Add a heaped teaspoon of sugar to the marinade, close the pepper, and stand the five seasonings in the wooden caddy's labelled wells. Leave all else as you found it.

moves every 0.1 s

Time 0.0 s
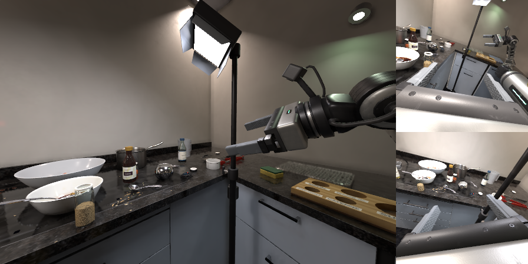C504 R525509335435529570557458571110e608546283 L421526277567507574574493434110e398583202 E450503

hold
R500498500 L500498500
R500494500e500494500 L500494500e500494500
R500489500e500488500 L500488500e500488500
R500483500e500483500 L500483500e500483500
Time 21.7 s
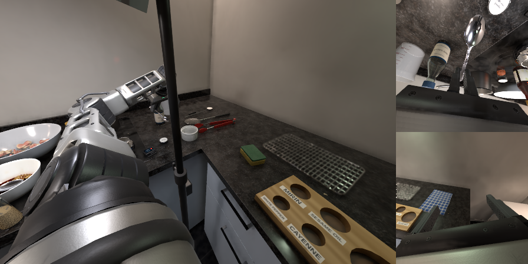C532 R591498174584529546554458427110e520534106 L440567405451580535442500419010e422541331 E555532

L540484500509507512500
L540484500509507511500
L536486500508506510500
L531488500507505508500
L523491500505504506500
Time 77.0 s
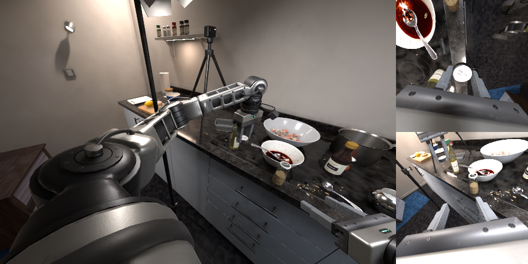C532 R572585299484544588598500518063e587585181 L544583365500600500415500447043e479547347 E555532

L501500499 B500500537
R501500499 B500500526
L501499499 B500500516
R501500499 L502500499500501500500
hold
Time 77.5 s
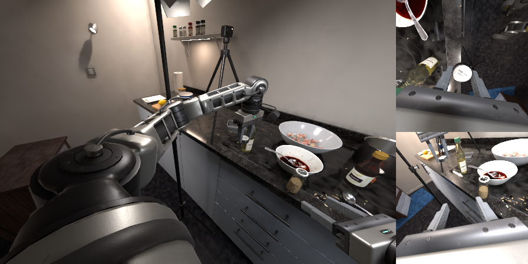C533 R577587295486544589599500516063e590586178 L549584361500600500414500449043e481548344 E555532

L500500500
hold
R500500500
hold
hold
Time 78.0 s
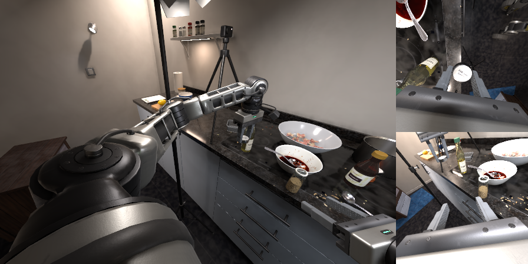C532 R576583298484544588598500517063e591583182 L548581364500600500414500449043e480545347 E555532

hold
hold
hold
hold
hold
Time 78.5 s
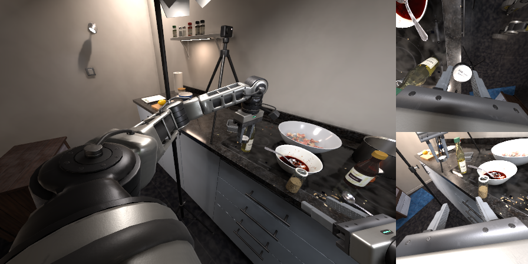C532 R576583298484544588598500517063e591583182 L548581364500600500414500448043e480545347 E555532

hold
hold
hold
hold
R500500501 L501500499
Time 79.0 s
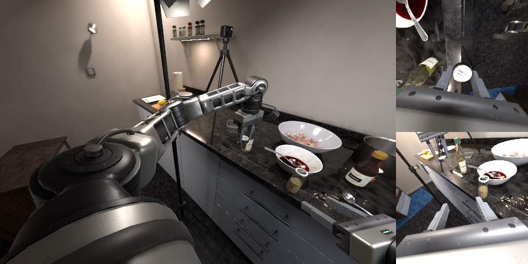C532 R576583298484544588598500517063e591583182 L548581364500600500414500448043e480545347 E555532

R503503504501501500500 L506500496500501500500
R507507508502502500500 L514500492500502500500e512495499
R513513514503502501500 L525499485500503500500e520493497
R517517520504503501500 L534499480500504500500e529494494
R522522526505505501500 L541499475500505500500
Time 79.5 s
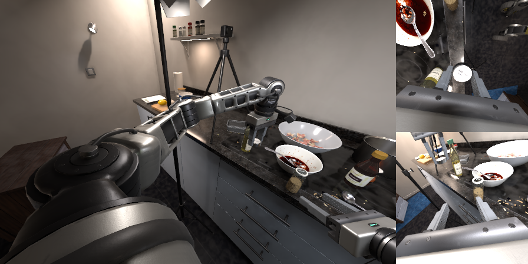C532 R582589306488539591599500513063e589585185 L560580357500600500412500453043e489543346 E555532

R524524529506505500500 L544499473500505500500
R523522527505505500500 L545499471500505500500
R520519522504505500500 L544499471500505500500
R514514516504503500500 L541498473500504499500
R509508510503502500500 L536498477500504499500
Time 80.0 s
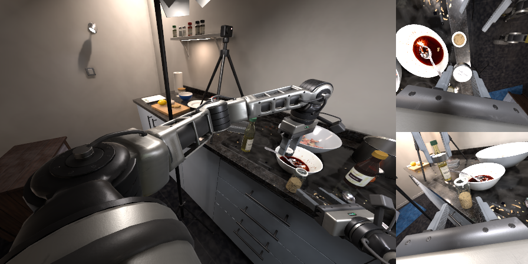C532 R592599318494531595600500506063e586587194 L583579342500600500408500461043e511540336 E555532

R505503505 L526499483
L517499489500502500500
L508500495
hold
hold
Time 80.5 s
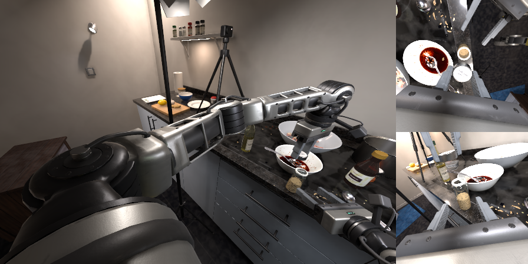C532 R593600319495531595600500505063e586587195 L589579338500600500407500463043e519538330 E555532

hold
hold
hold
hold
L500500500
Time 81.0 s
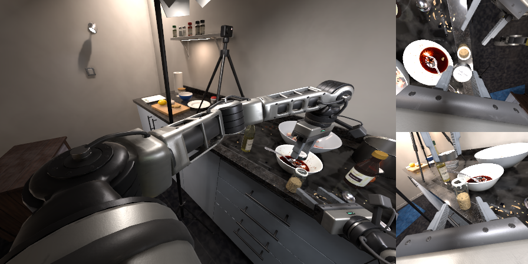C532 R593600319495531595600500505063e586587195 L589579338500600500407500463043e519538330 E555532

hold
hold
hold
hold
hold
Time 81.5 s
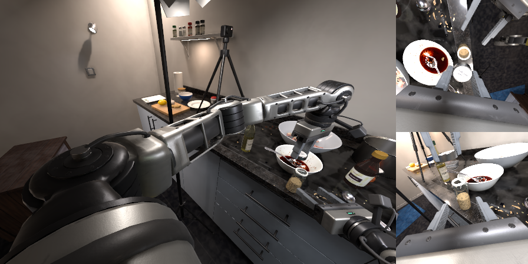C532 R593600319495531595600500505063e586587195 L589579338500600500407500463043e519538330 E555532

hold
hold
hold
hold
hold
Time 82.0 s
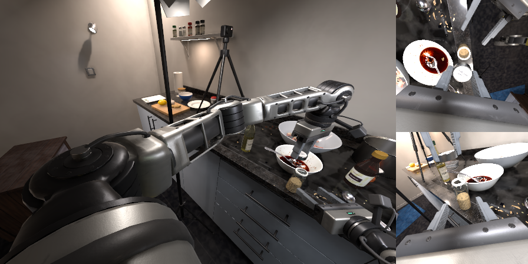C532 R593600319495531595600500505063e586587195 L589579338500600500407500463043e519538330 E555532

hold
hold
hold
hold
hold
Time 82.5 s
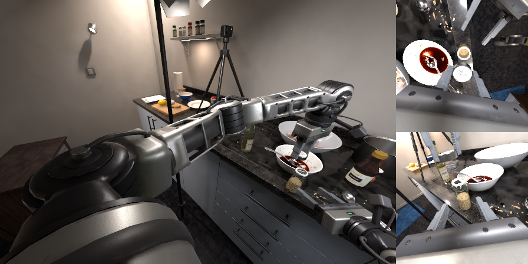C532 R593600319495531595600500505063e586587195 L589579338500600500407500463043e519538330 E555532

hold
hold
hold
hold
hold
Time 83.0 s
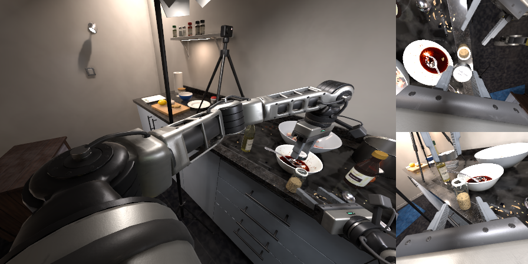C532 R593600319495531595600500505063e586587195 L589579338500600500407500463043e519538330 E555532

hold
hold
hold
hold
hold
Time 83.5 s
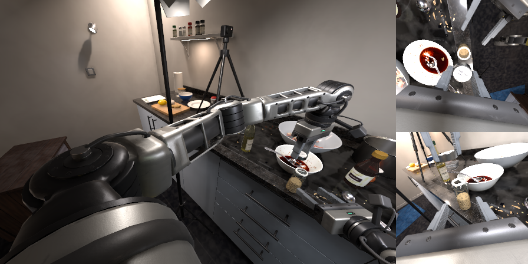C532 R593600319495531595600500505063e586587195 L589579338500600500407500463043e519538330 E555532

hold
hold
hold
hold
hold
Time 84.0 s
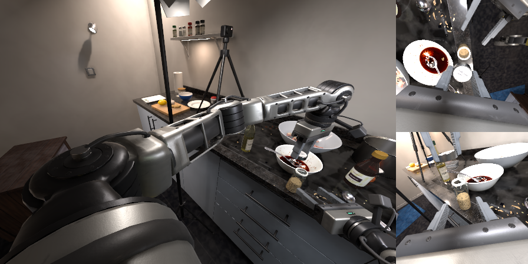C532 R593600319495531595600500505063e586587195 L589579338500600500407500463043e519538330 E555532

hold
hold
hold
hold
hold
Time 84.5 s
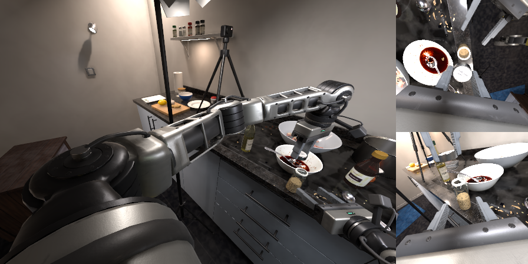C532 R593600319495531595600500505063e586587195 L589579338500600500407500463043e519538330 E555532

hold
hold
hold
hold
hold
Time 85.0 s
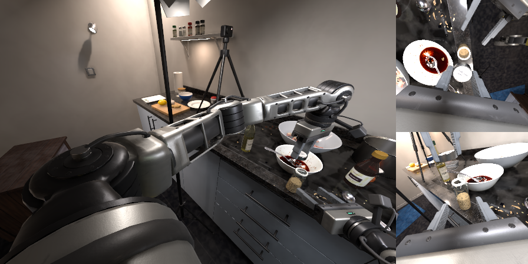C532 R593600319495531595600500505063e586587195 L589579338500600500407500463043e519538330 E555532

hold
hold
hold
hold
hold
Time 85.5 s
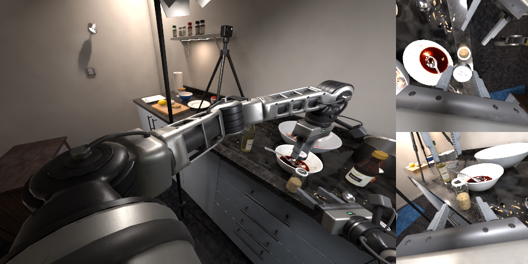C532 R593600319495531595600500505063e586587195 L589579338500600500407500463043e519538330 E555532

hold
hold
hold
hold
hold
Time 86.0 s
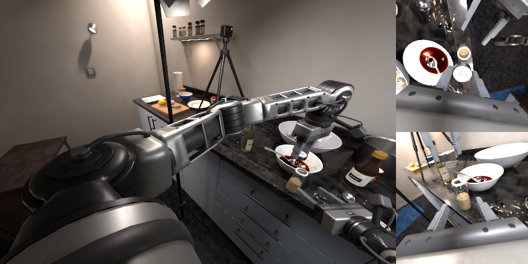C532 R593600319495531595600500505063e586587195 L589579338500600500407500463043e519538330 E555532

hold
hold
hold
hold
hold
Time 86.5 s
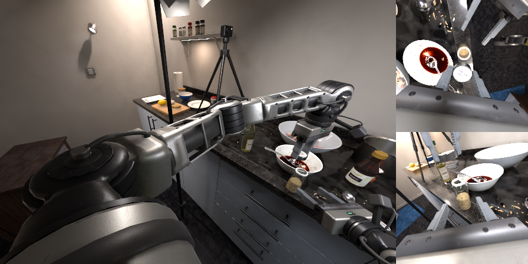C532 R593600319495531595600500505063e586587195 L589579338500600500407500463043e519538330 E555532

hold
R500503505 L502501498500498500504
R499505511 L504501495500494500500
R499507517 L508502492500490500500
R499509519 L511503490501487500500
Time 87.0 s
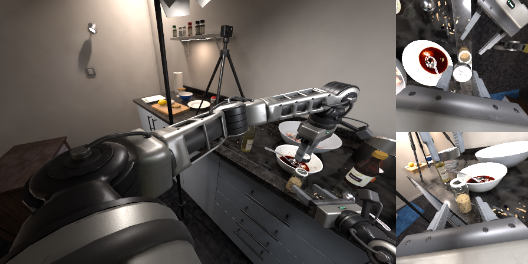C532 R593602324495531595600500505063e585586199 L592580336500600500412500453043e521538328 E555532

R499509520 L513503488501485500500
R499509519 L514503486500483500500
R500506517 L513503487500484500500
R500504514 L512503488500486500500
R499503512 L508502491500489499500
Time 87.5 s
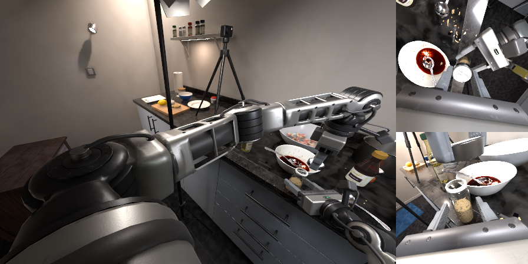C532 R592606333495531595600500505063e583584209 L598582329500600500428500431043e527538321 E555532

R499502510499500501493 L505501495500489499500
R500501506 L503501498500476500500
R500500502500500500493 L502500499500459500500
L500500499500450500500
R500500500500500500493 L499500500500448500500
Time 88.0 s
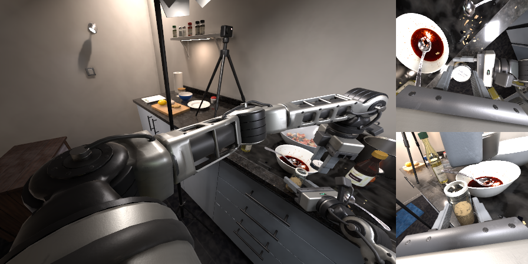C532 R592606335495531595600500505042e582584212 L599582328500600500484500401043e529538320 E555532

L499500501500448501500
R500500500500500500493 L500500500500448501500
L500500500500449500500
R500500500500500500493 L500500500500449500500e501505498
L500500500500448500500
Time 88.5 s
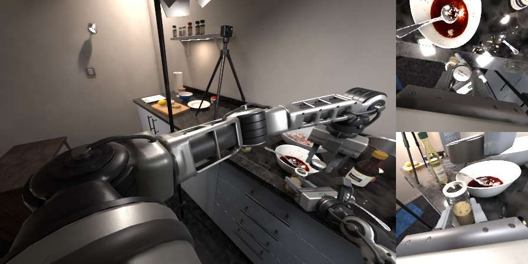C532 R592606335495531595600501505039e582583212 L599582329499600499571500430043e529539319 E555532

L500501499500448501500
R501500500500500500504 L500500500500448501500
L500500500500448500500
L500500500501448500500
R500500500 L500500500500448500500
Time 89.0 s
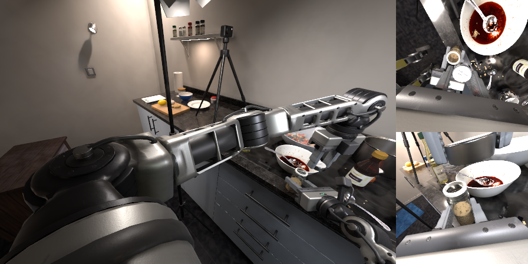C532 R592606335495531595600501505039e582583212 L600582328499600500598501519043e530540318 E555532

L500500500500448500500
L499500500500448501500
L500500500500448501500
L500500500500452500500
L500500500500470500500
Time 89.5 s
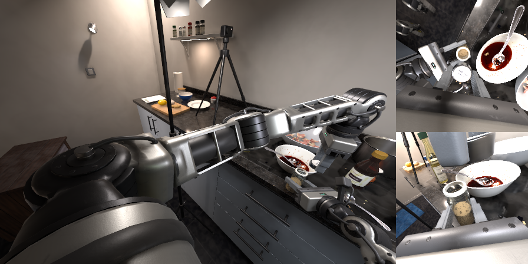C532 R592606335495531595600501505039e582583212 L599582328500600499546501589043e530541318 E555532

L500500500500489500500
hold
hold
L500500500500500500500
hold
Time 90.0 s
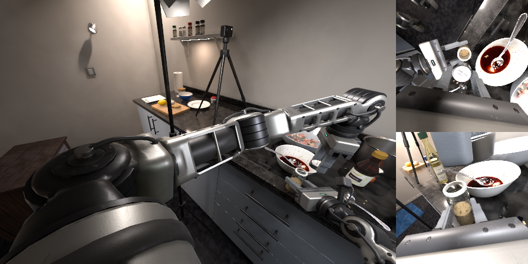C532 R592606335495531595600501505039e582583212 L599582328500600499542501591043e530541318 E555532

hold
hold
hold
hold
hold
